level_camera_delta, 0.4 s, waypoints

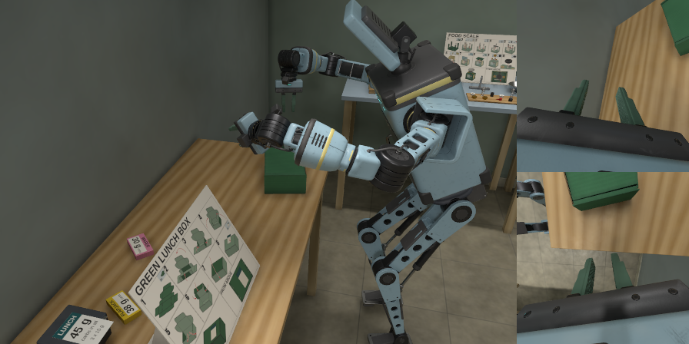R 117 703 1754, 0 99 -17, -100 0 -1, 28. L -68 559 1189, -49 42 77, 51 85 -14, 46. Base. Camera 904, -1 50 87, 100 2 0

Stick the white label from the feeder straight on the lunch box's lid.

R500500500 L500500500 B513533500
